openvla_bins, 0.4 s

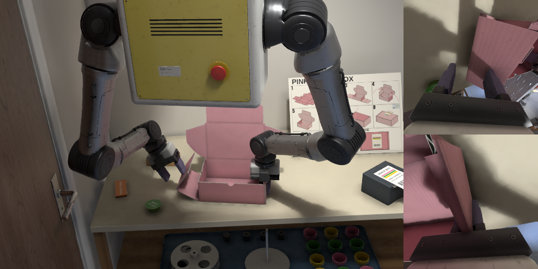R 216 181 1701, 8 87 49, 98 2 -18, 9. L -94 132 1732, 51 79 34, 84 -38 -38, 58. Base. Camera 1028, -7 -87 -48

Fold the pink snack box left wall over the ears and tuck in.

128 128 128 128 128 128 23 183 119 112 132 116 150 156 128 128 128
